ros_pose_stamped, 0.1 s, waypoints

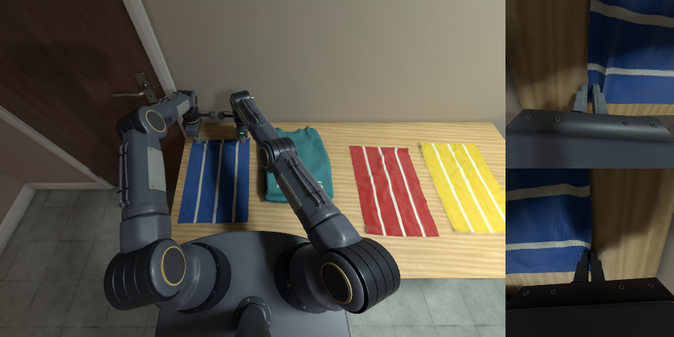R 639 45 813, -7 0 -100, 100 0 -7, 4. L 639 256 813, -10 0 -99, -99 0 10, 8. Base. Head 0 60. Camera 40 1 1594, 49 0 -87, 0 -100 0
right_pose: {position: {x: 0.6390, y: 0.0451, z: 0.8133}, orientation: {x: -0.707, y: -0.706, z: 0.023, w: 0.025}}
right_gripper: {position: 0.0039}
left_pose: {position: {x: 0.6393, y: 0.2557, z: 0.8134}, orientation: {x: 0.705, y: -0.708, z: -0.036, w: 0.036}}
left_gripper: {position: 0.0083}
base: {forward: 0.0000, left: 0.0000, turn_left: 0.000}
head: {pan: -0.002, tilt: 1.052}

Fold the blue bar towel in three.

right_pose: {position: {x: 0.6369, y: 0.0445, z: 0.8102}, orientation: {x: -0.707, y: -0.706, z: 0.025, w: 0.025}}
right_gripper: {position: 0.0063}
left_pose: {position: {x: 0.6369, y: 0.2554, z: 0.8099}, orientation: {x: 0.704, y: -0.708, z: -0.037, w: 0.037}}
left_gripper: {position: 0.0070}
base: {forward: -0.0004, left: 0.0000, turn_left: 0.000}
head: {pan: 0.012, tilt: 1.052}
